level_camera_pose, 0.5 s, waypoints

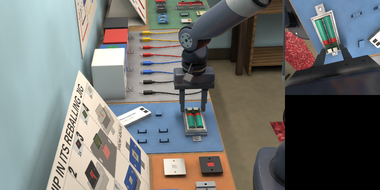R 123 661 1028, 0 100 0, -100 0 -1, 49. Camera 695, -2 51 86, 100 4 0
R531665507500600500400500499049

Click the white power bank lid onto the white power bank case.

R530663507499600500400499499062
